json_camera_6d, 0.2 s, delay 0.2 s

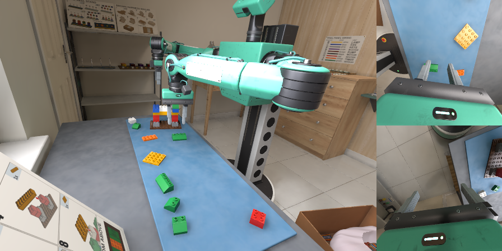R -189 -280 1120, -7 91 42, 24 42 -88, 110. L -45 -18 703, -6 91 41, -98 2 -19, 44. Base. Camera 401, 6 -91 -40
{"right": {"position": [-0.189, -0.280, 1.120], "rotation": [0.968, -0.040, 0.247, 0.241, 0.419, -0.875], "gripper": 0.110}, "left": {"position": [-0.045, -0.018, 0.703], "rotation": [0.179, 0.415, -0.892, -0.982, 0.022, -0.187], "gripper": 0.044}, "base": [0.000, 0.000, 0.000]}

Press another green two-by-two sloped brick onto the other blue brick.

{"right": {"position": [-0.189, -0.279, 1.120], "rotation": [0.968, -0.040, 0.247, 0.241, 0.420, -0.875], "gripper": 0.110}, "left": {"position": [-0.037, 0.043, 0.609], "rotation": [0.189, 0.414, -0.890, -0.980, 0.026, -0.196], "gripper": 0.044}, "base": [0.000, 0.000, 0.000]}
